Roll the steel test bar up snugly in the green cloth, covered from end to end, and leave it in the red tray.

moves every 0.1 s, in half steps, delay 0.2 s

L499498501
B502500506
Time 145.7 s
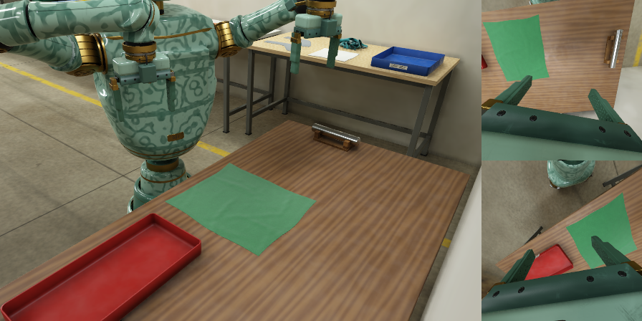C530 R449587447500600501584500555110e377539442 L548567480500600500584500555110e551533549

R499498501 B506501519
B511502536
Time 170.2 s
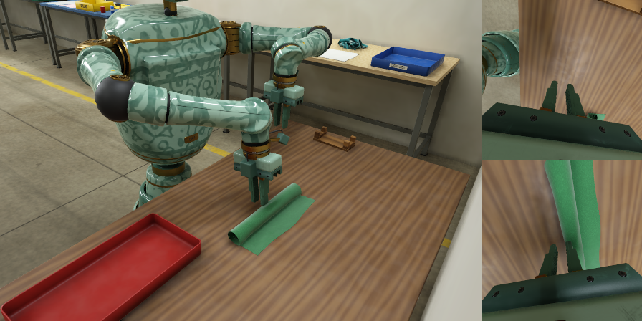C530 R517638434510599491577486438018e440569428 L534619509500600500578500437018e567567573

R542496469
R540496467
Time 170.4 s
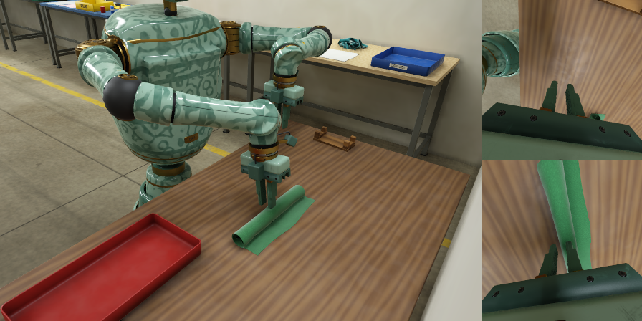C530 R521638431510599491577486438018e444569430 L534619509500600500578500437018e567567573

R540494467
R539494471
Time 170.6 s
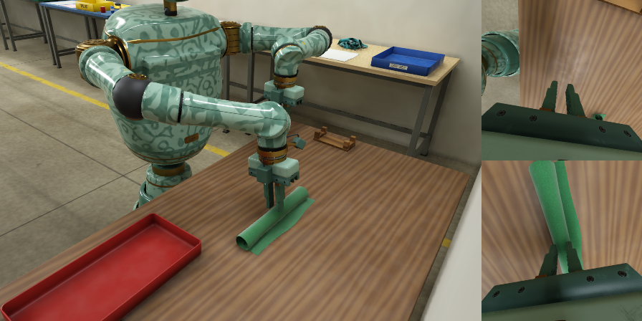C530 R526637427510599491577487438018e448570432 L534619509500600500578500437018e567567573

R525484480
R507476493499500499540
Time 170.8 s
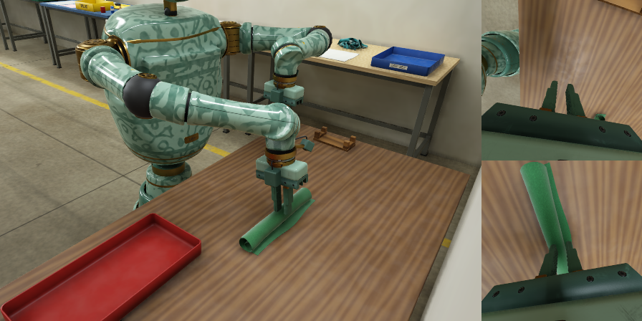C530 R530637423510599492577487438018e452570435 L534619509500600500578500437018e567567573

R488474508499500499540
R476480518500500500529
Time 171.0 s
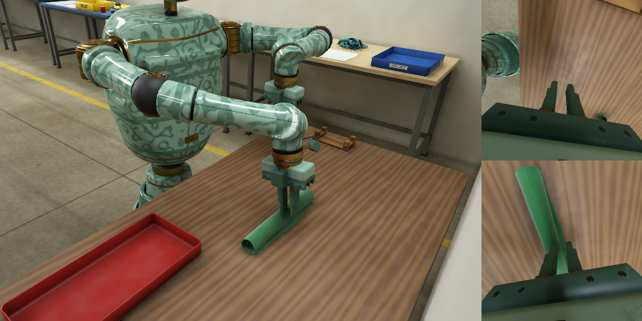C530 R532635422510599491577487438020e456570438 L534619509500600500578500437018e567567573

R481488514500500500500
hold
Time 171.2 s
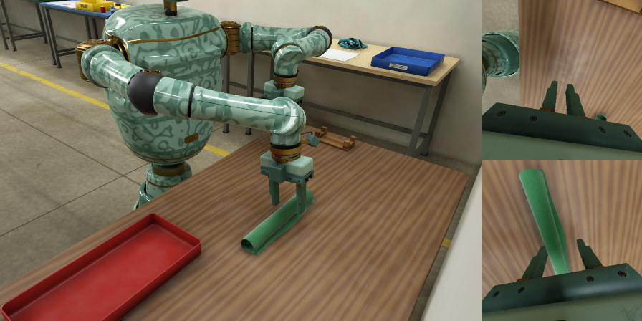C530 R531632423511599491577486438058e454568437 L534619509500600500578500437018e567567573

hold
hold
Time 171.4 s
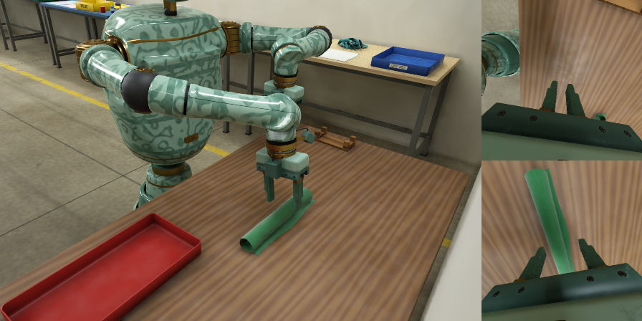C530 R529632424511599491577486438064e452567435 L534619509500600500578500437018e567567573

hold
hold
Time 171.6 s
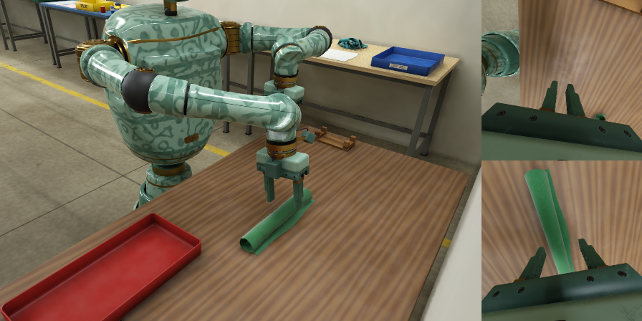C530 R529632424511599491577486438064e452567435 L534619509500600500578500437018e567567573

hold
hold
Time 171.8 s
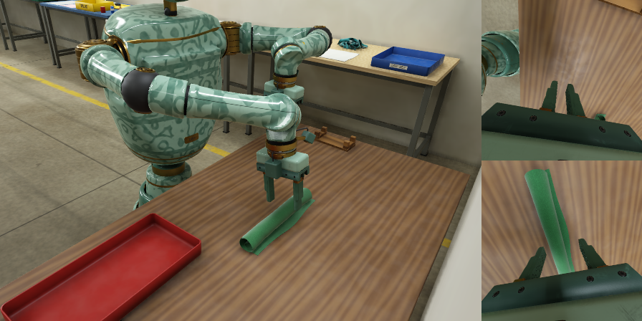C530 R529632424511599491577486438064e452567435 L534619509500600500578500437018e567567573

R500498500
hold
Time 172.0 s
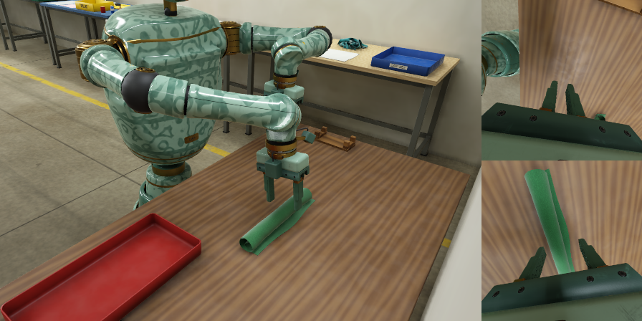C530 R529632424511599491577486438064e452567435 L534619509500600500578500437018e567567573

R500498500
hold
hold
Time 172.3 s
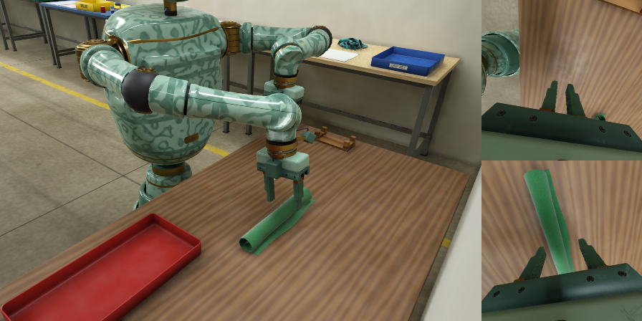C530 R529632424511599491577486438064e452567435 L534619509500600500578500437018e567567573

R470504524500500500473
R440512547500500500460
R433524551500500500462
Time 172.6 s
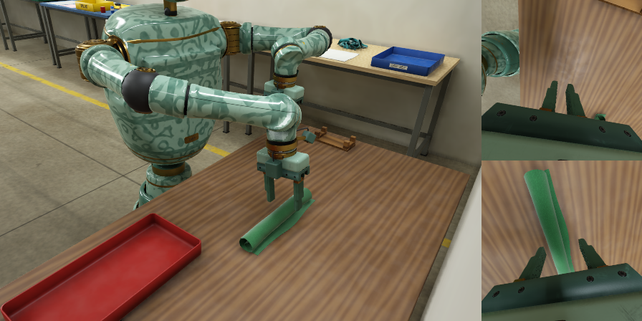C530 R529632425511599491577486438064e452567435 L534619509500600500578500437018e567567573

R445536541
R479546516
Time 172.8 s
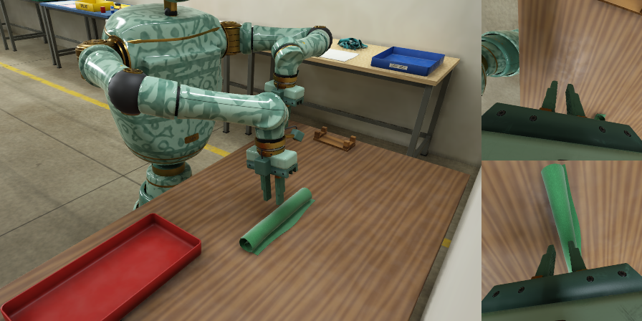C530 R522633430511599491577486438018e446567431 L534619509500600500578500437018e567567573

R510546494
R525522480
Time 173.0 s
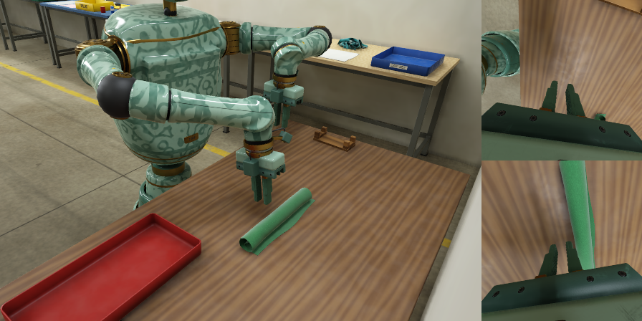C530 R517638434511599491577486438018e441568428 L534619509500600500578500437018e567567573

R527496479
R527480479
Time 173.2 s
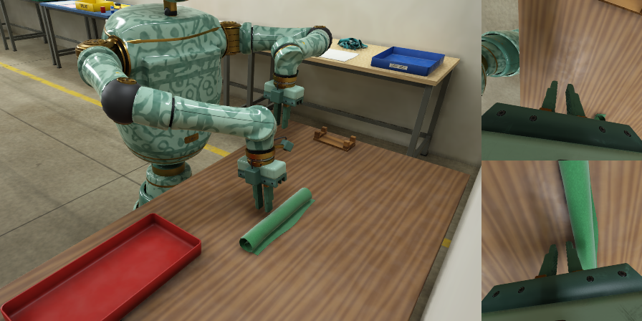C530 R519643433510599491578486438018e442571429 L534619509500600500578500437018e567567573

R525478480
R515472490
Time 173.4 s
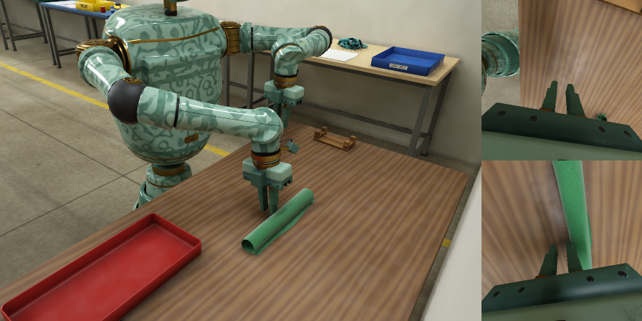C530 R522641430510599492578487438018e445571430 L534619509500600500578500437018e567567573

R503466497499500499523
R509468492
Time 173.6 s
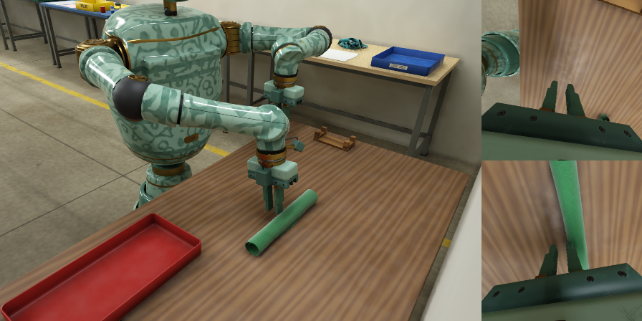C530 R525639428510599492578487438018e448570432 L534619509500600500578500437018e567567573

R524476482500500500528
R533484476
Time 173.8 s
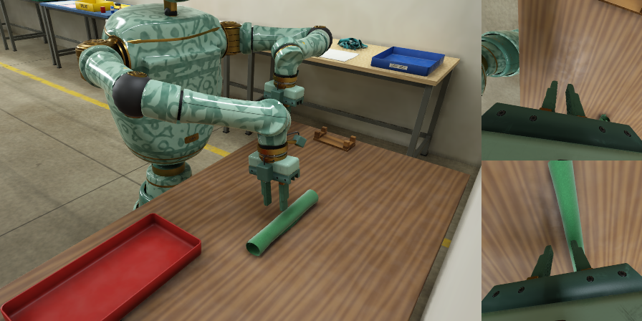C530 R525635428511599491577486438041e447568432 L534619509500600500578500437018e567567573

R533486476
R518490484
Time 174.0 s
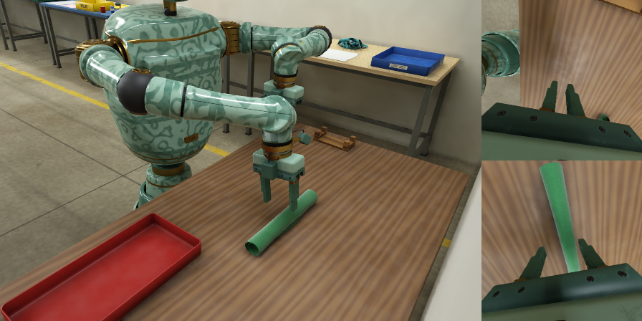C530 R528633425511599491578486438064e450567434 L534619509500600500578500437018e567567573

hold
R500498500
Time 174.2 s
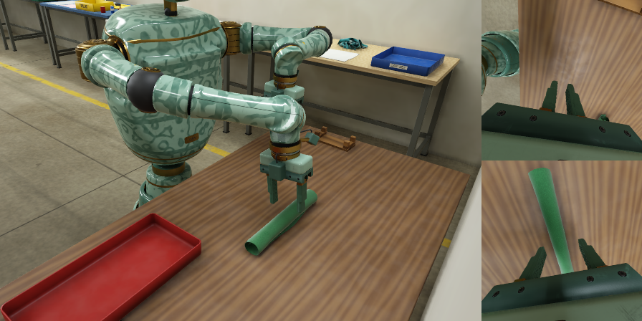C530 R531632423510599492578487438064e454567436 L534619509500600500578500437018e567567573

hold
R499502501500500500500
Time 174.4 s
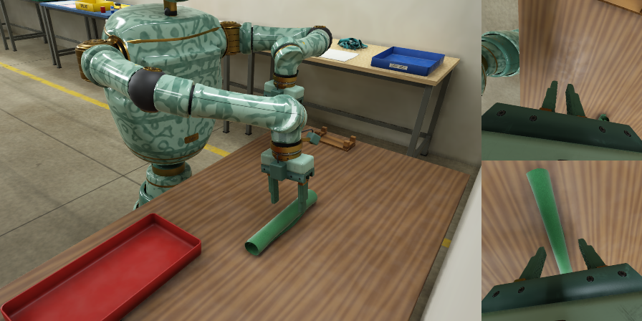C530 R531632422511599491578486438064e455567437 L534619509500600500578500437018e567567573

R496516504507502507500
R491530505512502516500
R494538505512500516500
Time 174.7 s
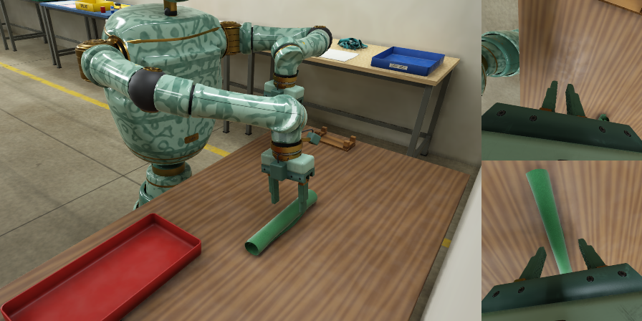C530 R532632422511599491578486438064e455567437 L534619509500600500578500437018e567567573

R497536505509500510495
R496536504
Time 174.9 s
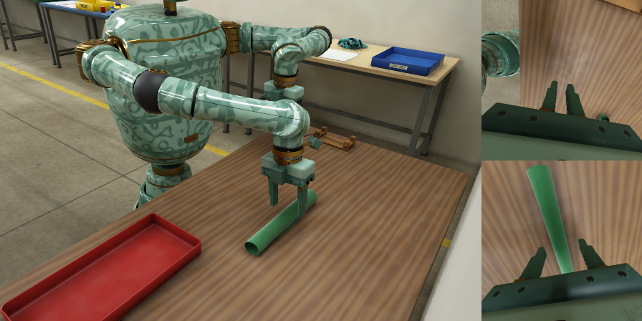C530 R531635423505600496578494437064e458569440 L534619509500600500578500437018e567567573

R497532500
R500520500
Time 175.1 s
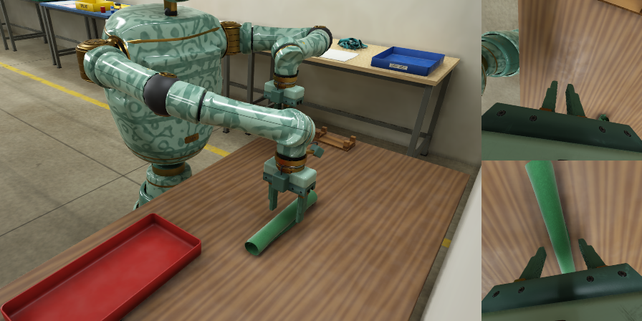C530 R531639424500600500578500437058e461572443 L534619509500600500578500437018e567567573

hold
R499498501
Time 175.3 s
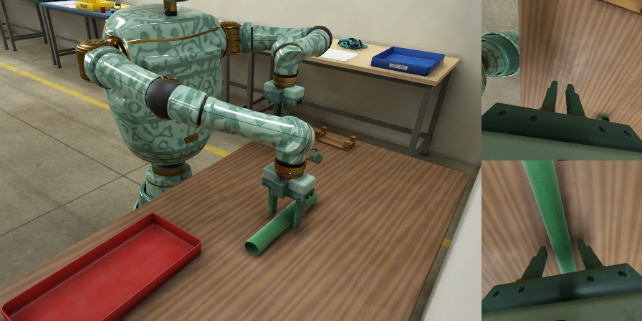C530 R530643423500600500578500437059e462575444 L534619509500600500578500437018e567567573

R497498500500500500460
R499498499500500500460
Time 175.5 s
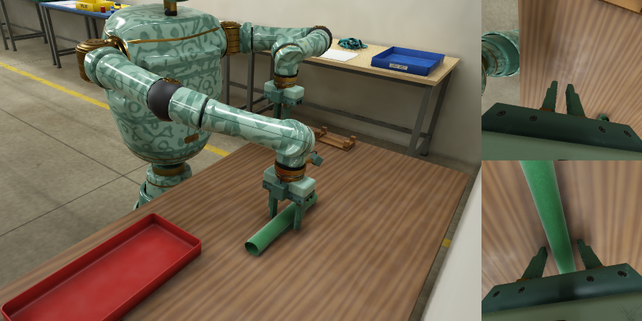C530 R530644424500600500578500437059e462575444 L534619509500600500578500437018e567567573

R500500500500500500460
R500500503500500500490
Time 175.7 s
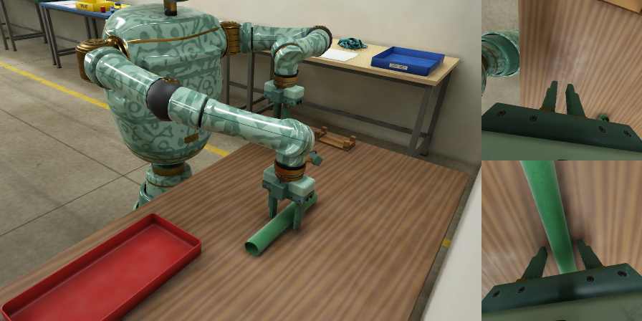C530 R530644424500600500578500437047e462575444 L534619509500600500578500437018e567567573

R499500501500500500490
R499500501500500500490
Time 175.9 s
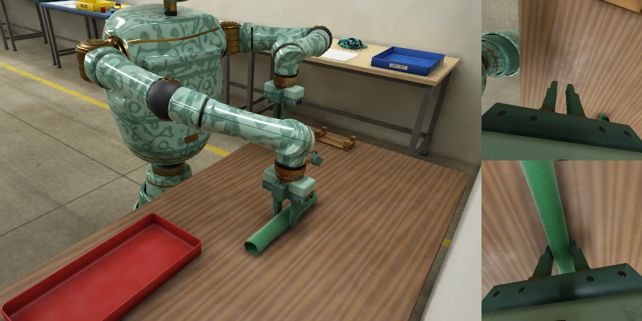C530 R530644423500600500578500437032e462575444 L534619509500600500578500437018e567567573

hold
hold
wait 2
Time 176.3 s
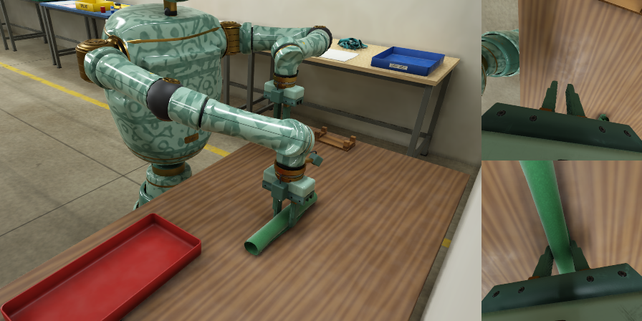C530 R530644423500600500578500437032e462575444 L534619509500600500578500437018e567567573

R496474504
R491446508
R485414510
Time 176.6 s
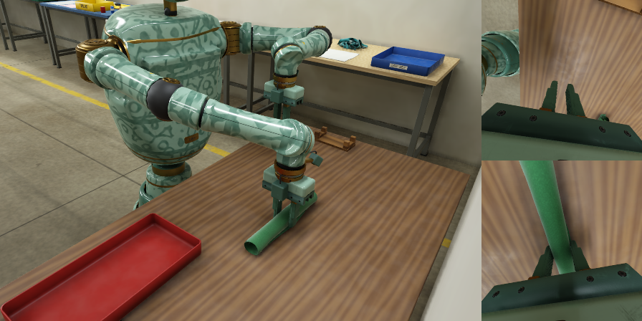C530 R530644424500600500578500437032e462575444 L534619509500600500578500437018e567567573

R475394508
R456398493
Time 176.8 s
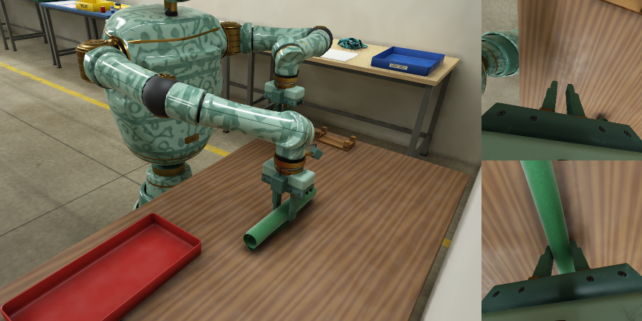C530 R529638424500600500578500437032e460572442 L534619508500600500578500437018e567567573

R438422475
R423456459e428480452
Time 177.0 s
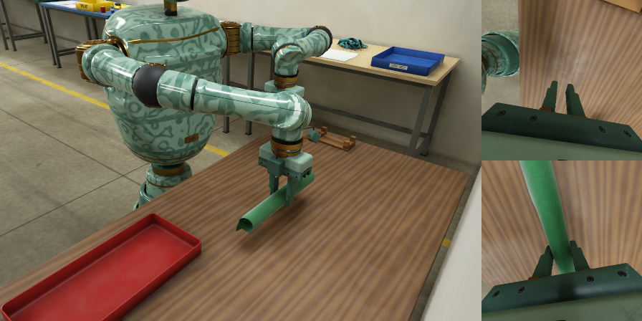C530 R526626425500600500578500437032e456565439 L534619509500600500578500437018e567567573

R417478445e422494454
R413490441e422494460
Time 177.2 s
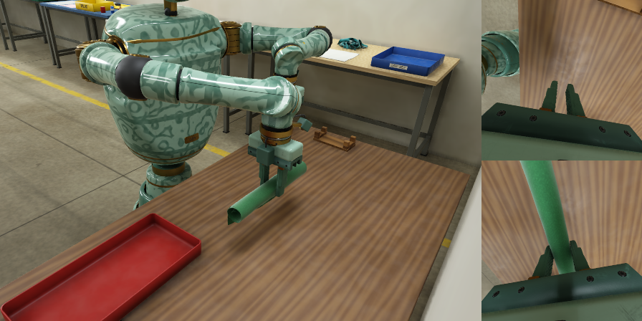C530 R519620421500600500578500437032e450560434 L534619509500600500578500437018e567567573

R414492442500498500500e423492467
R414492442e425496473
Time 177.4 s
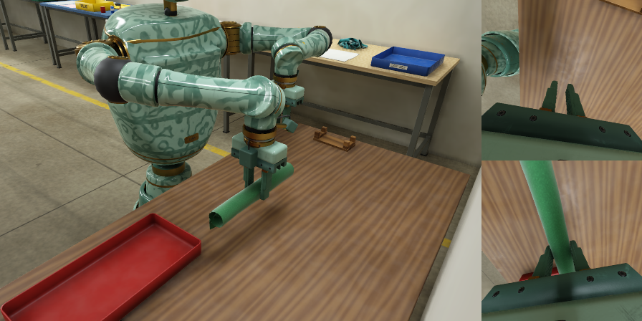C530 R510619415500600500578500437032e441559429 L534619508500600500578500437018e567567573

R416492444e428498479
R416492444e432496483
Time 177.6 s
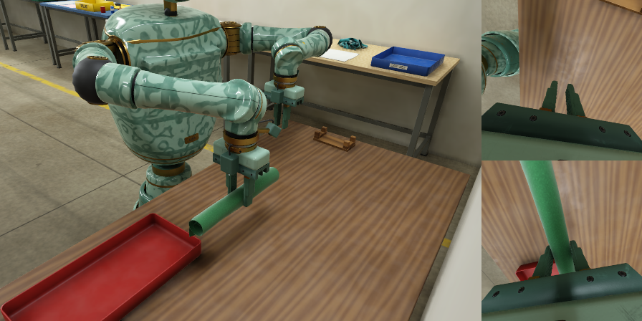C530 R501619408501600500578500438032e432559425 L534619509500600500578500437018e567567573

R417494443499498501500e434492489
R417492443
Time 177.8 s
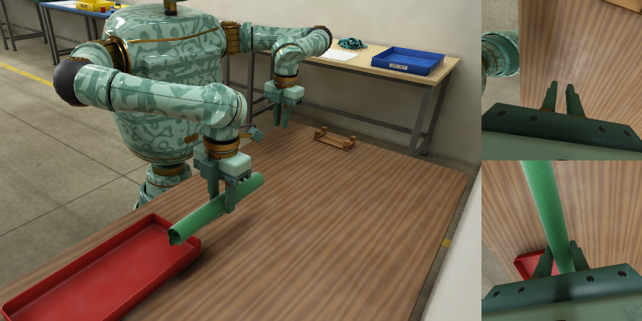C530 R492619402501600500578500438032e424559423 L534619509500600500578500437018e567567573

R414492442
R414492442
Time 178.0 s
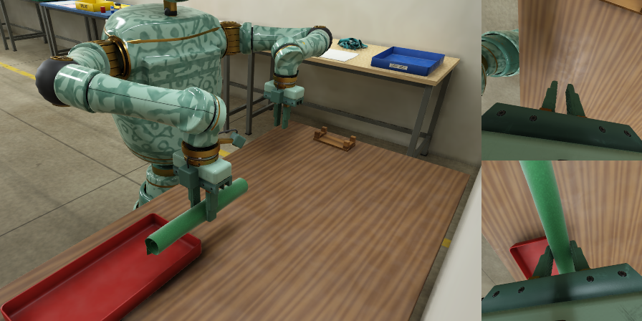C530 R483619395500600500579500439032e416559421 L534619508500600500578500437018e567567573

R414494442
R418492444500498500500
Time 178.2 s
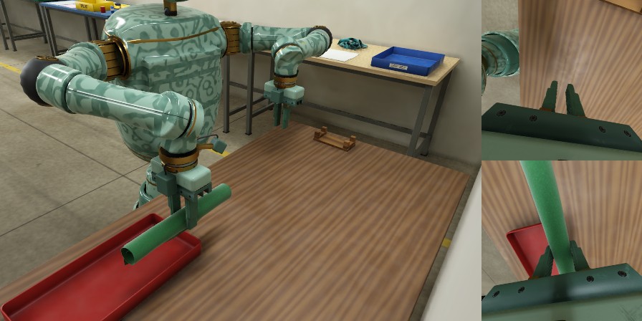C530 R473619389500600500579500439032e410558421 L534619509500600500578500437018e567567573

R418492444
R429490453
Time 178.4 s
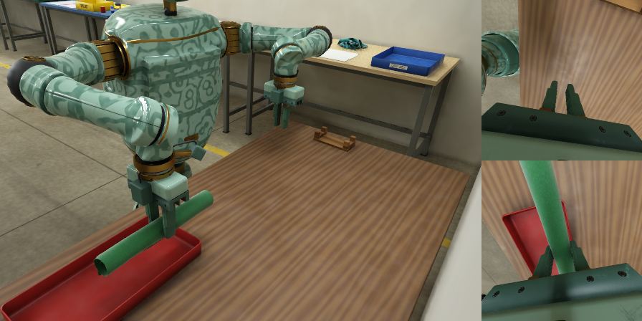C530 R464619383500600500579500439032e404559420 L534619508500600500578500437018e567567573

R444492464
R470492481
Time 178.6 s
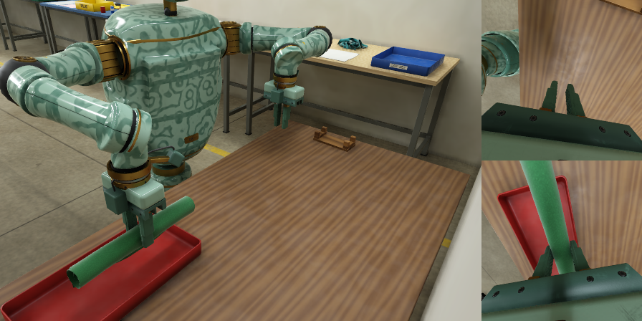C530 R456619376501600500580500439032e399559421 L534619508500600500578500437018e567567573

hold
hold
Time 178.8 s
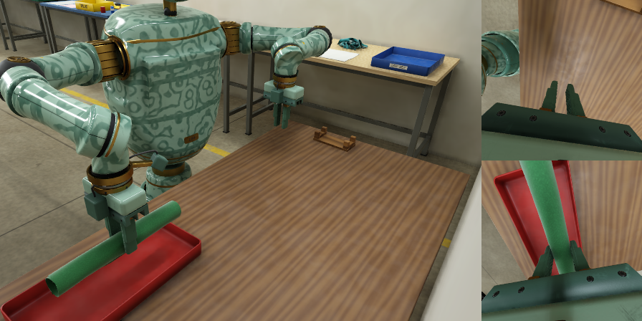C530 R450619373500600500579500439032e396559421 L534619508500600500578500437018e567567573

hold
hold
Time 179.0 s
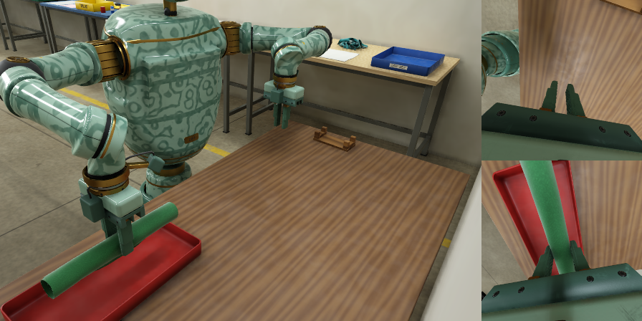C530 R450619373500600500579500439032e396559421 L534619508500600500578500437018e567567573

hold
hold
hold
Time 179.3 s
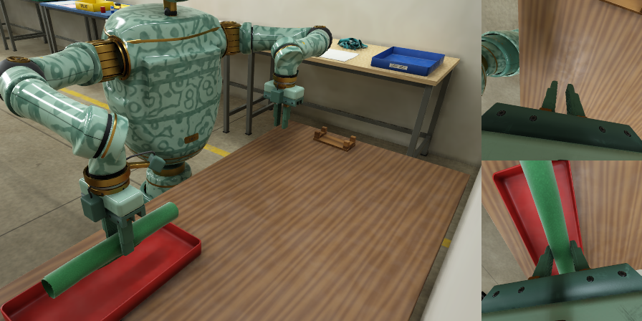C530 R450619373500600500580500439032e396559421 L534619508500600500578500437018e567567573

hold
R500518503
R500544503
R500558503
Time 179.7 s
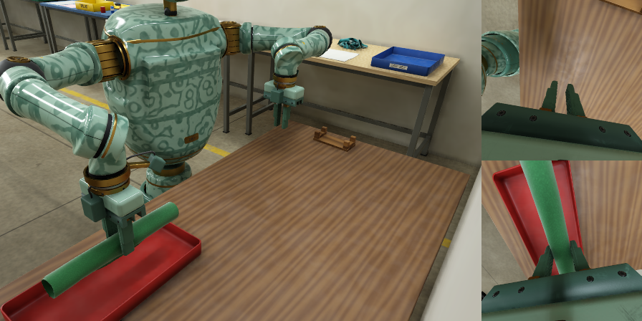C530 R450620373500600500580499439032e396559421 L534619508500600500578500437018e567567573

R500554503
R494548508
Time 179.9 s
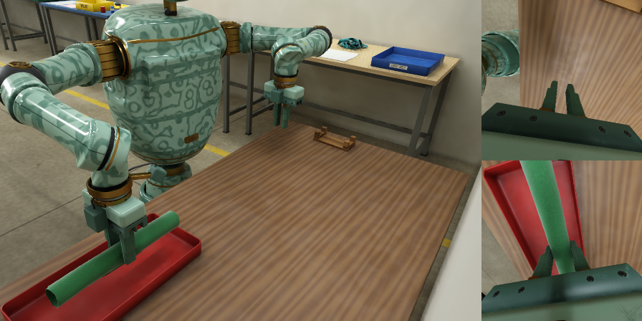C530 R450626373500600500579500439032e396562421 L534619508500600500578500437018e567567573

R487538512
R478528517
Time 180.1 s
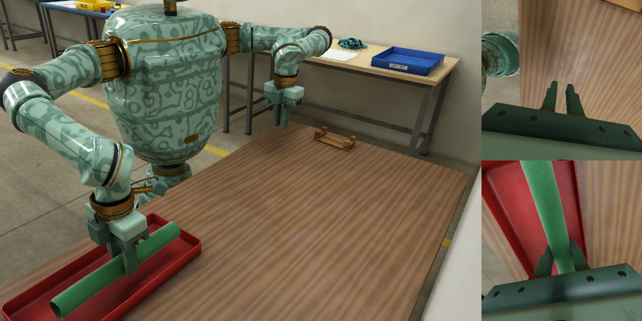C530 R450633373500600500579500439032e396565420 L534619508500600500578500437018e567567573

R475520520
R479514519
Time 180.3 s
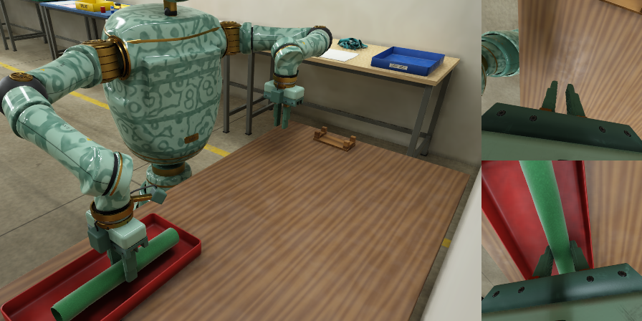C530 R449638374500600500580500439032e395567420 L534619508500600500578500437018e567567573

R484510515
R492504509
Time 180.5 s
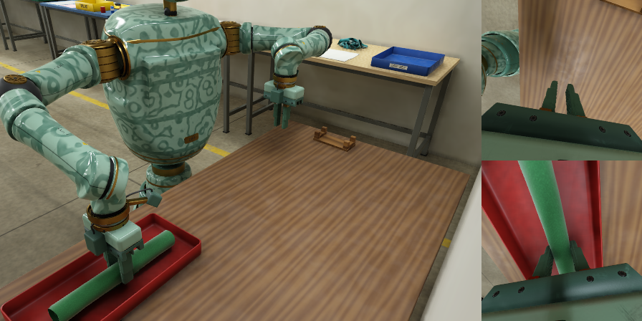C530 R446641376500600499579499439032e392568421 L534619508500600500578500437018e567567573

hold
hold
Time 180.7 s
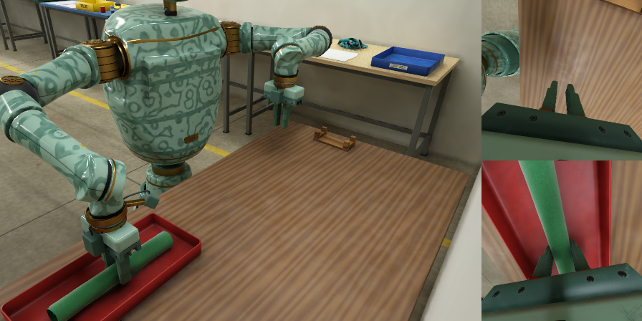C530 R444642377500600499579499439032e390569421 L534619508500600500578500437018e567567573

hold
R499498501500500500523
hold
